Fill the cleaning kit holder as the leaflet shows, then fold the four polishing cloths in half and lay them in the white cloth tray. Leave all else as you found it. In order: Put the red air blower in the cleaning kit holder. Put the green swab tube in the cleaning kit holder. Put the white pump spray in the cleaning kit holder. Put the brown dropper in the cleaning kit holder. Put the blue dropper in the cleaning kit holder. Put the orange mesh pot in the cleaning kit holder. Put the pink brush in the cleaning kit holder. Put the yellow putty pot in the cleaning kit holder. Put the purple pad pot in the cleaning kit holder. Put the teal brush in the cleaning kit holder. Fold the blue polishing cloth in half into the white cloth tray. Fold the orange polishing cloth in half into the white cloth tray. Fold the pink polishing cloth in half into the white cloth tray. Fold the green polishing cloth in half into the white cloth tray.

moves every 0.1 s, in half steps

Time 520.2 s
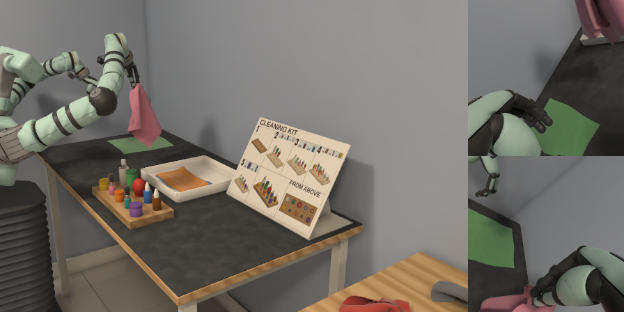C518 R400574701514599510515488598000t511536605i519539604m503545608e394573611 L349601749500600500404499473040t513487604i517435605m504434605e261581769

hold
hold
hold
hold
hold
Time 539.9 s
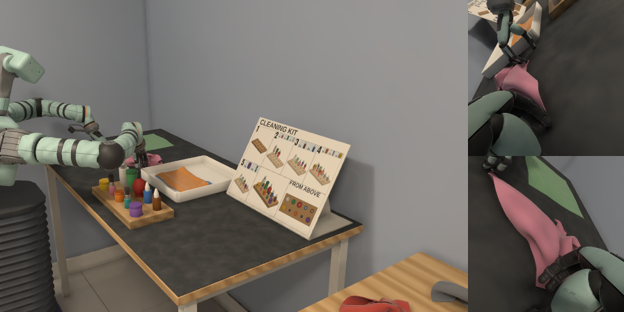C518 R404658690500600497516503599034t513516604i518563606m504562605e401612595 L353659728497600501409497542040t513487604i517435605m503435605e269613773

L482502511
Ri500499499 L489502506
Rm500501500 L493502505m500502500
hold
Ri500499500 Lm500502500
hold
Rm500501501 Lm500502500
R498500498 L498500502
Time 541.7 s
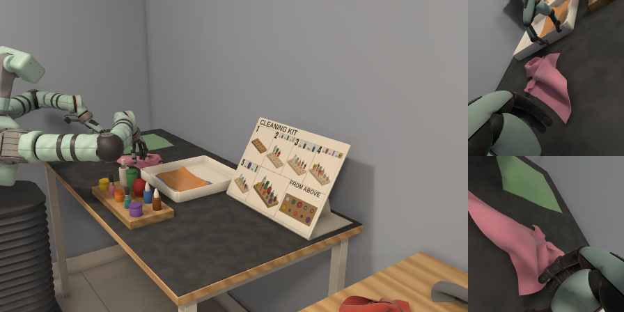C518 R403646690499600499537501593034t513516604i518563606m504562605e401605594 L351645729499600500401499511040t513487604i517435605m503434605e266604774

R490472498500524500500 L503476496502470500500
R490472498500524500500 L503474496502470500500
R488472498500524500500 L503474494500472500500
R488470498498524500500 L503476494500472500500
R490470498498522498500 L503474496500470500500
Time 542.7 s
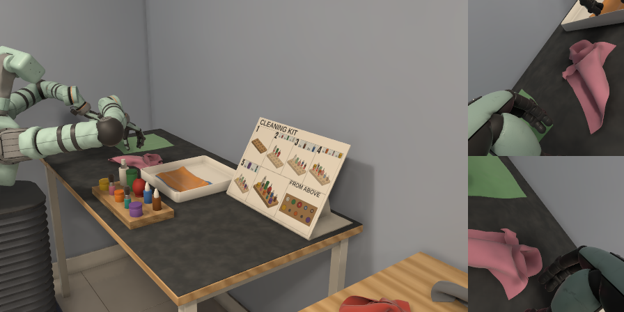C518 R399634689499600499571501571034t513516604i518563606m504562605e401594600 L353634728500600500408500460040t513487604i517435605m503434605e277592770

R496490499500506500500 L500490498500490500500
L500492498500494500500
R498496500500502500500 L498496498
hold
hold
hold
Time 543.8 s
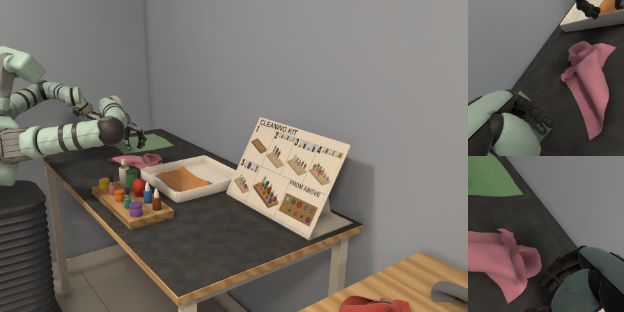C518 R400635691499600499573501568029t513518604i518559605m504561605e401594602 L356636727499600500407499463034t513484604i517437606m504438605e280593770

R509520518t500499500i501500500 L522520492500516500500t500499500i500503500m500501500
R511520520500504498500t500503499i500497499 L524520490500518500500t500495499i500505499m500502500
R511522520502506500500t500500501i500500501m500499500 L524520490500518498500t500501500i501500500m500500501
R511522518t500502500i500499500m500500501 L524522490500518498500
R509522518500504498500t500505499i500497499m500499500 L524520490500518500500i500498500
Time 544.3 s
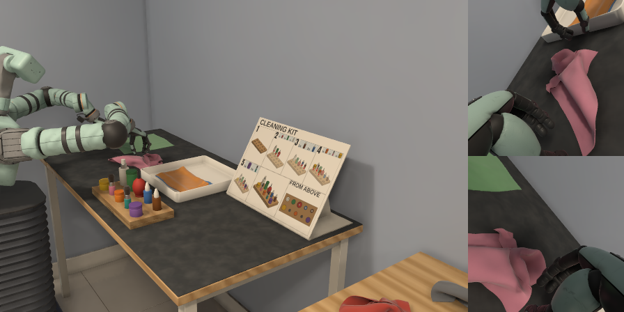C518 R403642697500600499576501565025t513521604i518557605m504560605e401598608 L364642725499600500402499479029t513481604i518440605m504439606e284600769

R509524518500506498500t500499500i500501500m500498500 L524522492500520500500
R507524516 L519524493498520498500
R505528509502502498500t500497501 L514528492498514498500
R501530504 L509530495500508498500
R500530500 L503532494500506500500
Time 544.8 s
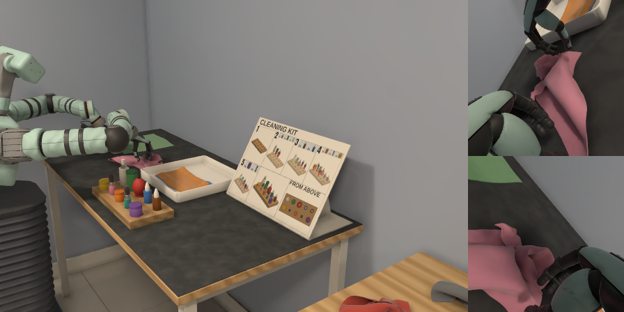C518 R405651700501600500578500563026t513520605i518559605m504558605e402603611 L368651723500600500400500493030t513482604i517439605m504439606e287608768

R500528500500500500500 L499530496500504500500
R498524500 L498526498
R498518500 L498522498500502500500
R498510498 L498514498500504500500
R500506498 L498506500
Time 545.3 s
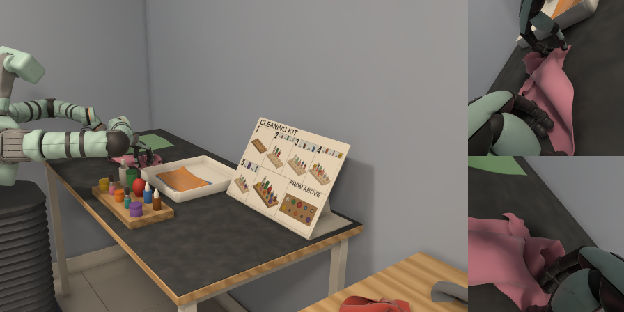C518 R405657700500600500578500563026t513520605i518559605m504558605e402607612 L368657723499600500400499496030t513482604i517439605m504439606e287612768

hold
hold
hold
L499498496
L501498494
R498498500 L501498492500500498500
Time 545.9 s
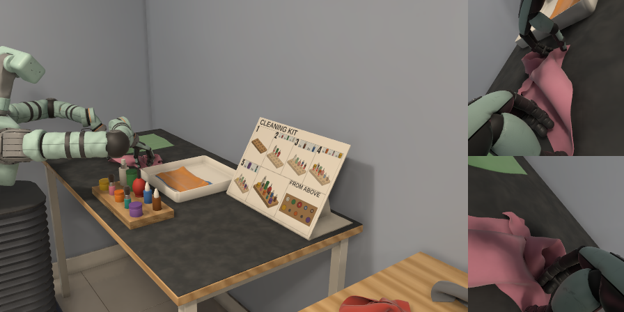C518 R406657700500600500578500563026t513520605i518559605m504558605e402608612 L369658722500600500400500496030t513482604i517439605m504439606e287613768

L501498492500498498500
R500498500 L501498492
R500498500500502500500
R498498500 L500496498
hold
hold
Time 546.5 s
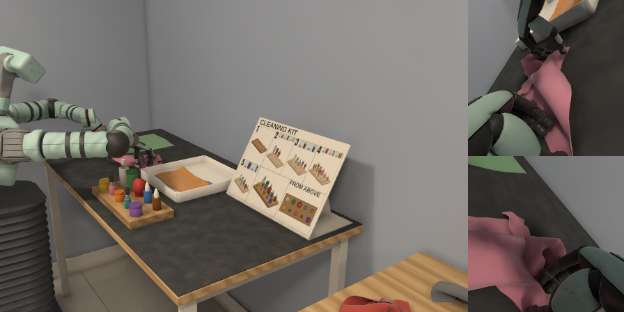C518 R406658701500600500579500562026t513520605i518559605m504558605e402608612 L369658721500600500400500495030t513482604i517439605m504439606e288613768

hold
R498498500 L498498498
R498500500 L498500498
R498502500
R498502500 L498500500
R498502498
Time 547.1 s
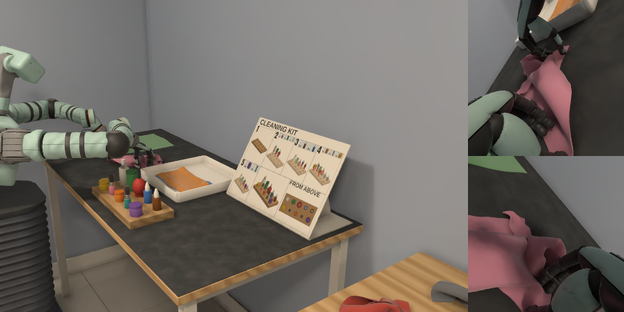C518 R406658701500600500579500562026t513520605i518559605m504558605e402608612 L369658721500600500400500495030t513482604i517439605m504439606e288614768

R498502498 L498500500
L498502498m500500499
hold
Rm500501501
Lm500501500
Lt500498500i500501500
Lt500494500i500504500m500502500
Lt501491498i500506499m500503499
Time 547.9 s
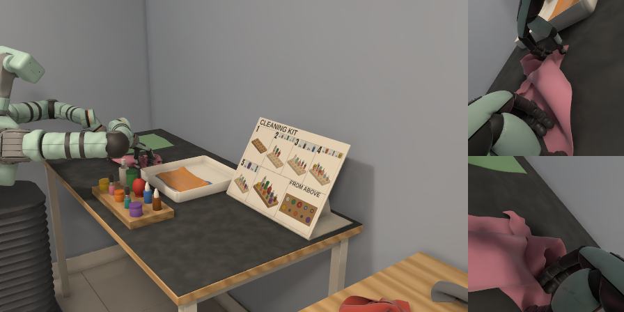C518 R406658701501600500579499562026t513520605i518559605m504559605e402608612 L369659721500600500400500495029t513481604i517440605m503439605e288614767

hold
Ri500499500m499500500 L500500500t501494499m500502500
Lt500500501i500500501
Lt500503502i500499501m500500501
Rt500505500i500495500m500495500 Lt500497500i500502500m500502500
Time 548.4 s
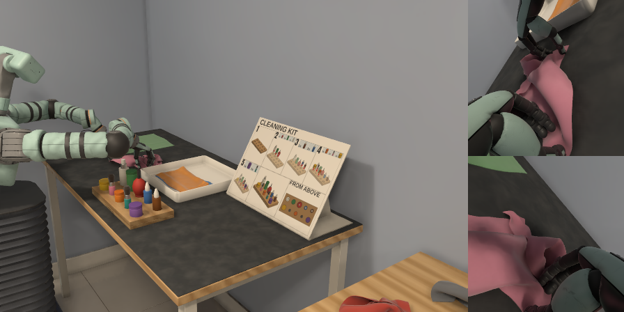C518 R406658701501600500579499562026t513520605i518558605m503558605e402608612 L369659721500600500400500495019t513475604i517444605m504442605e288614767

Rt500506500 L498500500t501487496i500509497m500506498
Ri500494500m501495500 Lt502478491i500515495m500510497
Rt500505500m500494500 L498500500t502479491i500514495
Rt500505500i500499500m500495500 L498500498t501487494m500507498
R496502497t500505500m500495500 Lt501487495i499510497
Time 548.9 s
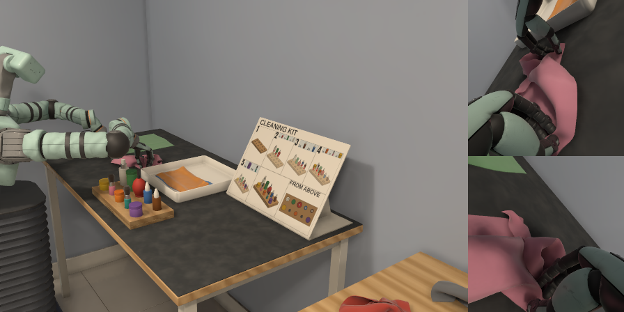C518 R406658701501600500579499562013t513528605i518557606m503551606e402608612 L369659721500600500400500495000t514463600i518452603m503451602e288614767

Rt500504499i500494499m500498499 Lm500503500
Rt501513495i499486496m501494497 L498500498t501486494i499512496m500504500
Rt502522490i499481493m501491495 Lt502485493i499513495m500505499
Rt502523489i499482493m501491496 Lt502484493i499514495
Rt502518491m500492497 Lm501505498
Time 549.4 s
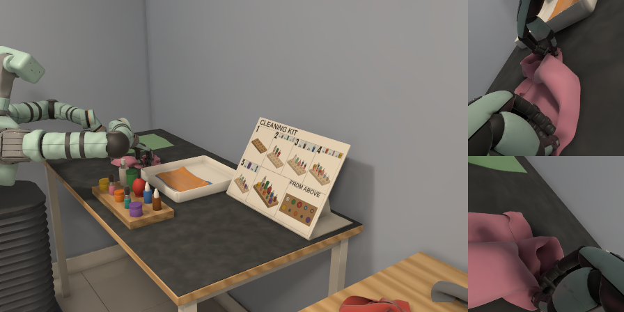C518 R406658701500600500579500562000t514536602i517548604m504548604e402608612 L369659721500600500400500495000t513463601i517452604m503453603e288614767

R498502500t502518491 Lt502483492
Li500515494
R498502498t502517492 Lm500506498
Rt501516493i500488495
Rt501514494i500489496 Lt501482491
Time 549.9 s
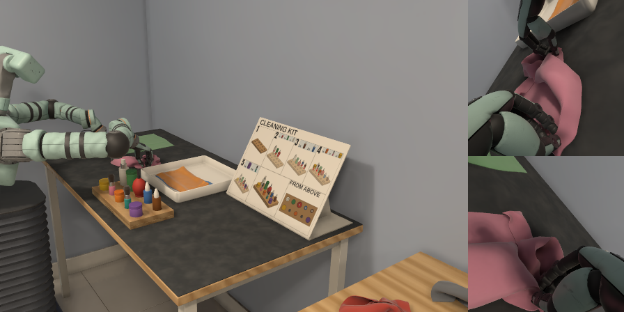C518 R406658701501600500579500562000t514536602i518548604m503547604e402608612 L369659721501600500400501495000t515464602i520453604m504456603e288614768

Rt501513494i499490496m500494497 Lt501483492
Rt500512495i499491497m500495498 Lt501484493i496513495m500502499
Rt500510496 L498502498t500485493i496512495
Rt500509496i499492497 Lt500486494m500501500
R498502500t500509497m501496499 Lt501488495i499511496
Rt500508497i499493498 Lt502489496
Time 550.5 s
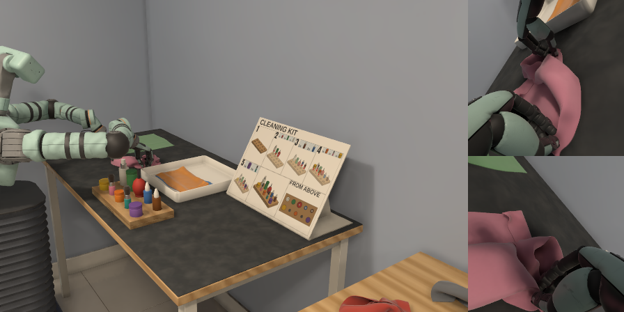C518 R406658701500600500579500562000t514536603i517548604m503546605e402608612 L369659721500600500400500495000t513463602i517453605m503456603e288614767

Lt502490496i500510496
Rt500507498i500494498 Lt501491497i500509497m500500501
Rt500506498m500497499 Lt501493497i500508497
R498502498t500508497i500493497m500496498 L498500500t501492497
R498500498t500509496
R498498500 L498498500
hold
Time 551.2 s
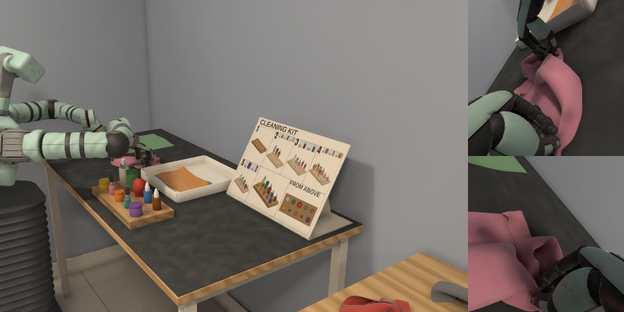C518 R406658701500600500579500562000t514536603i518547605m503546605e402608612 L369659721500600500400500495000t514464603i518453605m503456604e288614768

hold
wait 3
R496496497 L500496500
R496494497 L500494500
R496490497 L498490500500498500500
R497484495i499493498 L496484499500496500500
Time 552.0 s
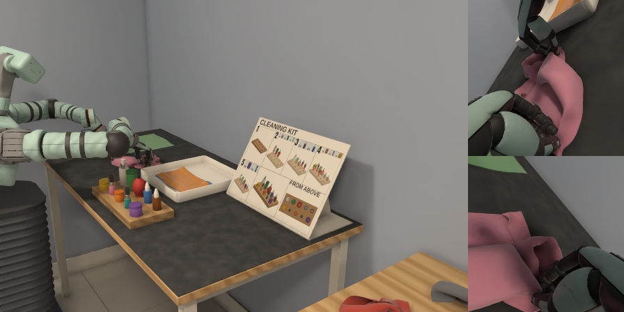C518 R405657701500600500578500562000t513536603i518547604m503545604e402608612 L369658721500600500400500494000t514464603i518453605m503456604e288613768

R497480493 L498480500
R497480493 L498480502500496500500
R497480493 L498480502500494500500
R497480493500498502500 L498478502
R497480495 L498478502500496500500
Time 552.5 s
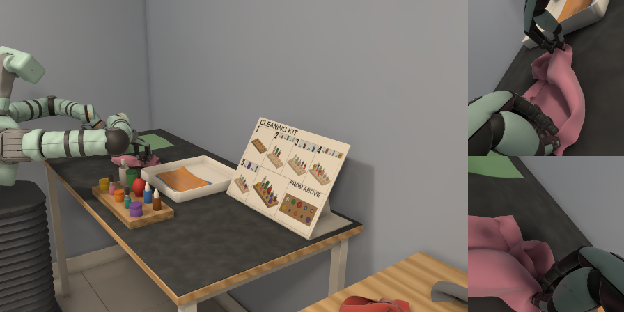C518 R405653699500600500578500562000t513536603i517547605m503545604e402605610 L369653722500600500400500491000t514464603i518453605m503456604e288610768

R497480495 L498480502500496500500
R497480493 L498482500500496500500
R497482495 L498484500
R496488497 L498486500500498500500
R496492497
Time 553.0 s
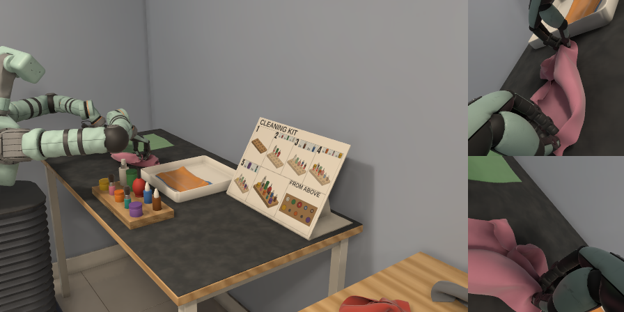C518 R405649698500600500578500563000t513536603i517547605m503545604e402603609 L369649722500600500401500488000t514464603i518453605m503456604e288607768

R498494498 L498496500
hold
hold
hold
R496494497 L498494500500498500500
R496490497 L498490502500496500500
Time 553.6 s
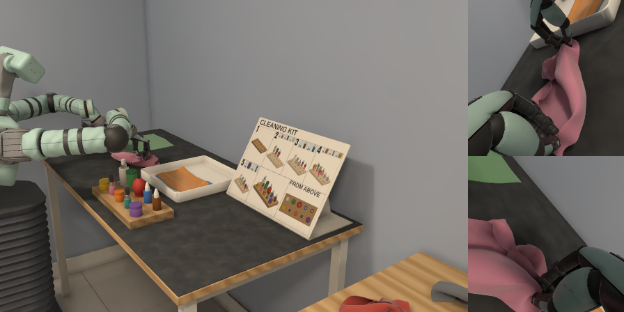C518 R404648698500600500578501563000t513536603i517547605m503545604e402602609 L369648723500600500401500486000t514464603i518453605m503456604e288607768

R495484495 L497482504500494498500
R493476495 L497476506500492498500
R491468492502502500500 L494468509500488500500
R492462490 L494462511500486500500
R490458490 L496458511500484500500
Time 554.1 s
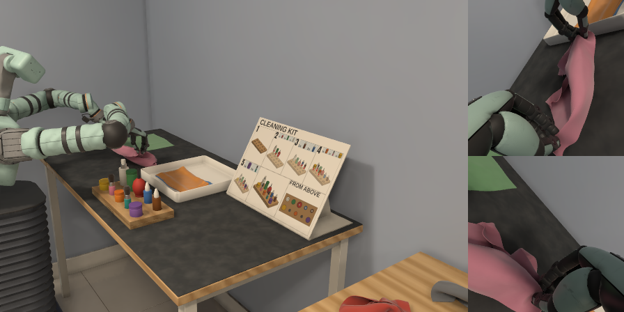C518 R403640696499600501579500562000t513536603i517547605m503545604e402598608 L368640725501600500403500476000t514464603i518453605m503456604e288602768

R488454490500502500500 L496456513500482500500
R488452490 L494454513500484500500
R490452490 L494452511502484500500
R489452492 L494452509502484500500
R489452492498502498500 L493452507500486500500
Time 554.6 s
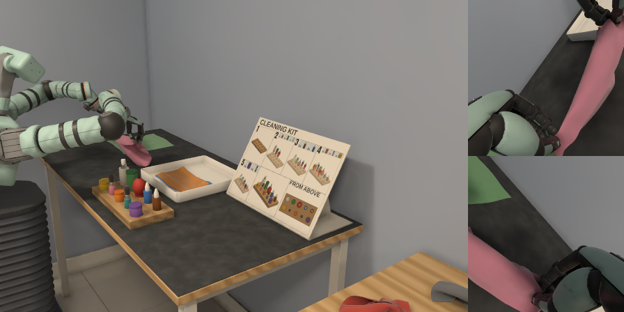C518 R400628694500600501579500561000t513536603i517547605m503545604e400591606 L367628729501600500408501461000t514464603i518453605m503456604e287592767

R489454494 L493454507500490500500
R487454496 L493454507500492500500
R487452496 L491452505500492500500
R489452496 L491452503500492500500
R489452496500502500500i500493497 L492452501500492500500
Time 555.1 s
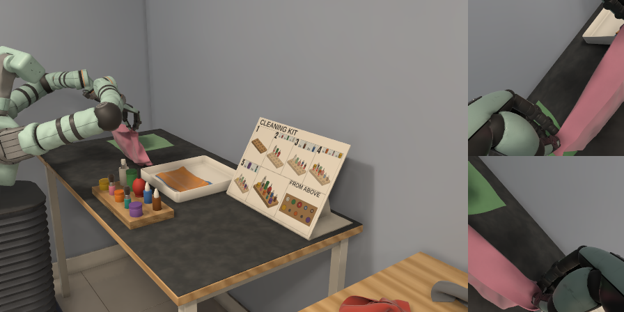C518 R397615693501600500580499560000t513536603i517547605m503545604e398583606 L365616730501600500411501454000t514464603i518453605m503456604e286584765

R488452498 L492452501500492500500
R488452498 L489450502500494500500
R488452498 L489452502502494500500
R489452496 L491452503500492500500
R489454496 L491452503500492500500
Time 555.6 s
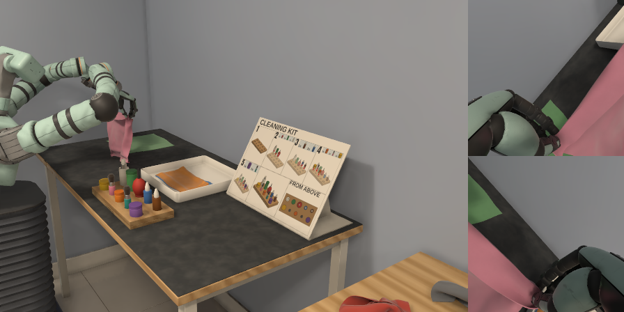C518 R394603692500600500580500560000t513536603i518547605m503545604e396576607 L363603731501600500415500447000t514464603i519453605m503456604e284576763

R489452496500502500500 L491452503500494500500
R486452498 L492452501500494500500
R488456498 L491456503500492500500
R489460496 L491460503502494500500
R492466497 L492466501502496500500
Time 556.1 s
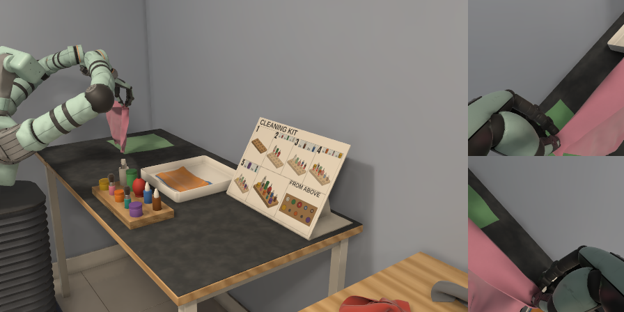C518 R392592692500600500581500559000t514536603i518547605m503545604e393569608 L362592732500600500418500442000t514464603i519453605m503456604e283569760

R492472497 L494472499500496500500
R494480497 L496480499
R496488497 L496488499500498500500
R498494500
L498496500
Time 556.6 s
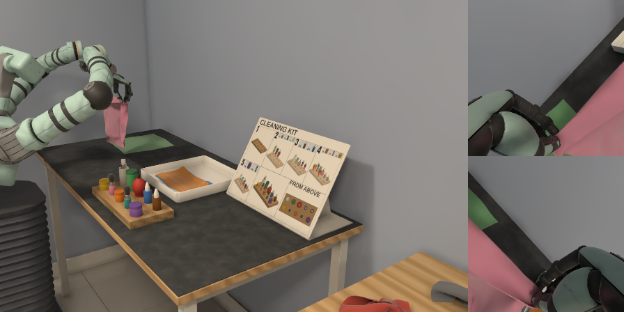C518 R391588692500600500581500559000t514536603i518547605m503545604e391567609 L361588732500600500419500441000t514464603i519453605m503456604e282566758

hold
hold
hold
hold
hold
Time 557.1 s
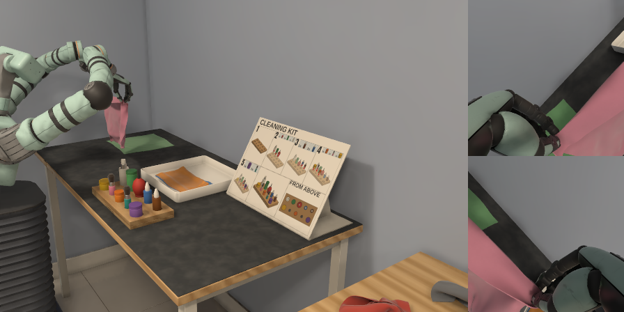C518 R391588692500600500581500559000t514536603i518547605m503545604e391567609 L361588732500600500419500441000t514464603i519453605m503456604e282566758

hold
hold
hold
hold
hold
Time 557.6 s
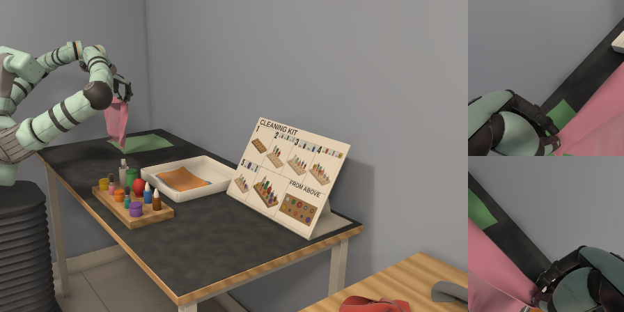C518 R391588692500600500581500559000t514536603i518547605m503545604e391567609 L361588732500600500419500441000t514464603i519453605m503456604e282566758

hold
hold
hold
hold
hold
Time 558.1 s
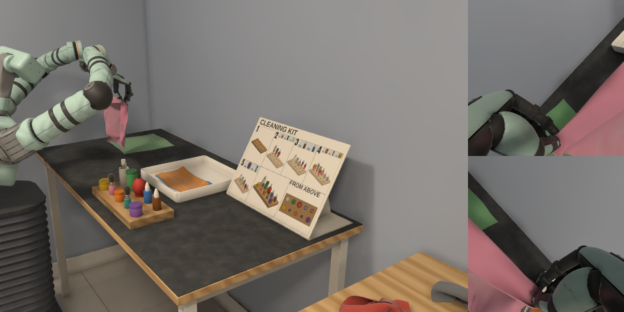C518 R391588692500600500581500559000t514536603i518547605m503545604e391567609 L361588732500600500419500441000t514464603i519453605m503456604e282566758

hold
hold
hold
hold
hold
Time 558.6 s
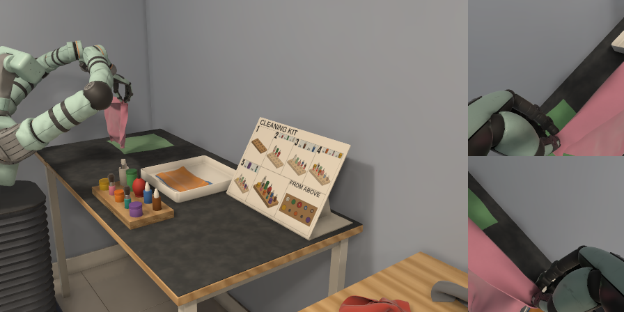C518 R391588692500600500581500559000t514536603i518547605m503545604e391567609 L361588732500600500419500441000t514464603i519453605m503456604e282566758

hold
hold
hold
hold
hold
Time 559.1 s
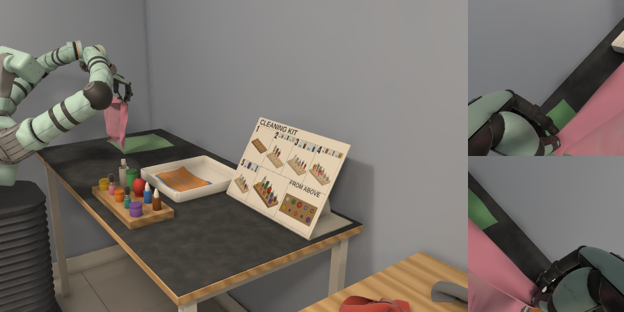C518 R391588692500600500581500559000t514536603i518547605m503545604e391567609 L361588732500600500419500441000t514464603i519453605m503456604e282566758

R500496498 L502496500
R506498501 L506496503
R515498505502502498500 L513498506502500498500
R521500508503502496500 L521500510503500496500
R529500511503500496500 L528502513503500496500
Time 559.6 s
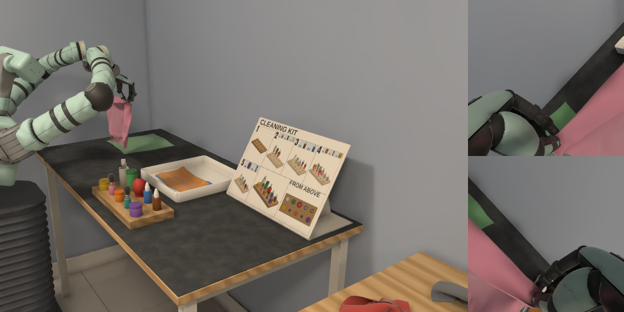C518 R395589694502600501581498559000t514536603i518547605m503545604e392568610 L366588734502600501419502441000t514464603i519453605m503456604e285567758

R536500516503500494500 L536502516505500495500
R544502518505500495500 L541500519505500495500
R546502518505500495500 L545502522503500494500
R545502520505500495500 L545502522505500493500
R547500520505500493500 L545500522505502493500
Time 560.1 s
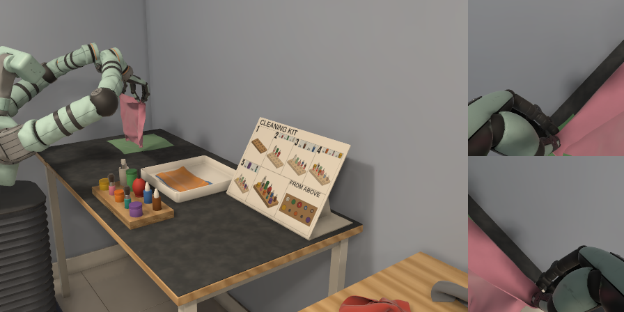C518 R408590700506600505581493558000t514536603i518547605m503545604e394573613 L378590740506600505419508441000t514464603i519453605m503456604e292571756

R548500518505502493500 L545502522505502493500
R546502518505502493500 L545502522505500493500
R545502520503500492500 L545502522505500493500
R547500520503500494500 L545502522505500493500
R548502518505500495500 L545502522
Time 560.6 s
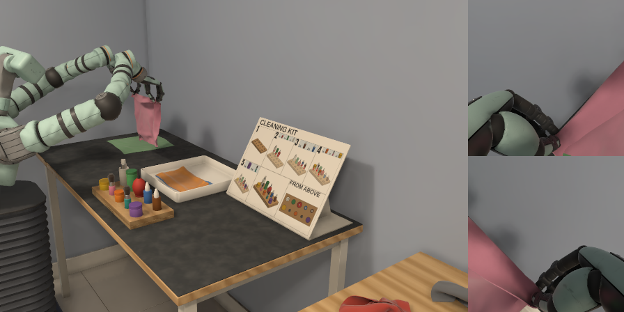C518 R422591706510599508581487558000t514536603i518547605m503545604e395578618 L392591747511599508420513442000t514464603i519453605m503456604e300576753

R546502518505500493500 L545502522505500495500
R546502518506500491500 L545504522505500493500
R545504520505502493500 L543506522506500491500
R542514517505502495500 L539514521505500493500
R534526514503500494500 L533524518503500494500
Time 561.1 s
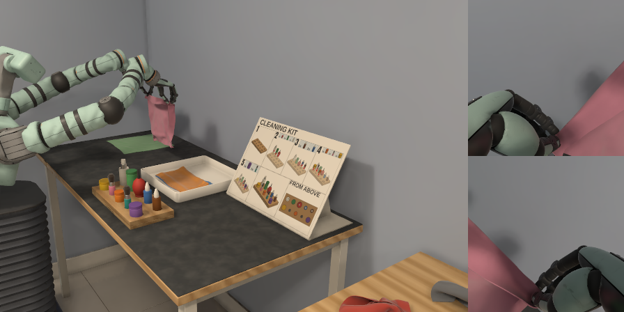C518 R434595712515598511580481557000t514536603i518547605m503545604e395582624 L405594753515598511420519443000t514464603i519453605m503456604e309580748

R523538510 L522536512
R510546504 L511546506
R496548497502500498500 L498550502502500498500
R487548492 L487548494
R480542484497500504500 L478544486498500502500
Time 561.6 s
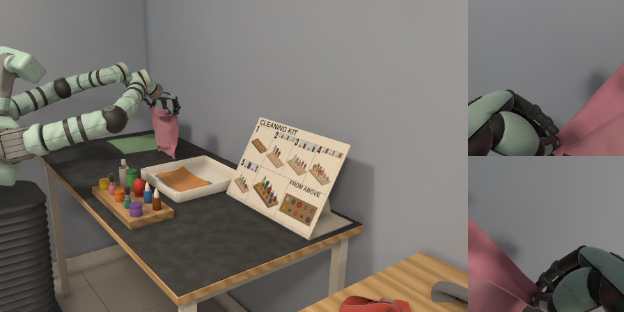C518 R435608712516598512580480557000t514536603i518547605m503545604e398589622 L406608753516598512421521443000t514464603i519453605m503456604e309587751

R473538479495500507500 L473540483495500505500
R468536476495500507500 L467536480495500507500
R466532476495500507500 L463532477495500507500
R464530473495500507500 L464530475495500507500
R464530473495500507500 L464530475495500507500
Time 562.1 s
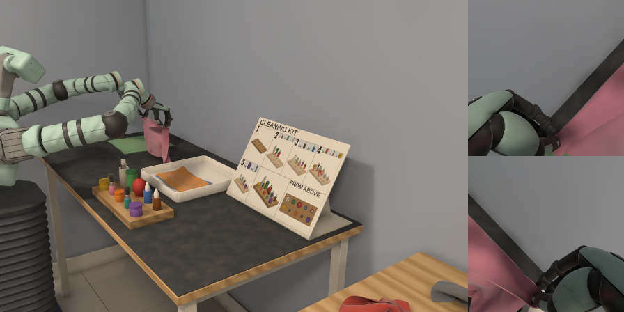C518 R426618706510599508581487557000t514536603i518547605m503545604e400592615 L397618747511599508420514442000t514464603i519453605m503456604e305590756

R464530473495500507500 L462532475495500507500
R464532473495500507500 L461532477495500507500
R464530473 L464532475495500505500
R464530475497500504500 L464532475497500506500
R464530473497500504500 L464532475
